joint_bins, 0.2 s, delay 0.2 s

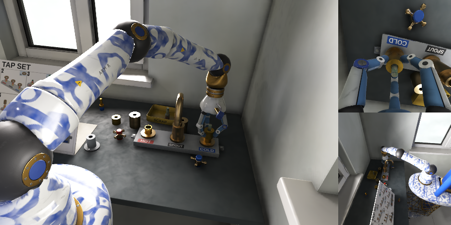R joints -4 68 -45 61 40 69 -124, 621 -186 71, -8 -4 -100, 4 100 -4, 30, tips 0 -23 146, 20 12 146, -20 11 146. Torso joints 560. Base. Camera -78 -299 564, 79 32 -52, 40 -91 6

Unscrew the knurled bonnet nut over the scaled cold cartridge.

128 129 126 126 130 131 145 63 128 127 128 129 129 128 127 129 128 128 128 128 128
